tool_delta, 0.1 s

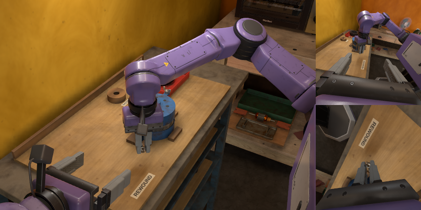R -31 611 661, -1 100 0, -98 -1 -21, 13. L -98 460 435, 44 28 85, 89 -3 -46, 94. Camera 682, 1 58 81, 100 -2 0

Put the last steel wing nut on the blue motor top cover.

R460497449501500476487 L500500500
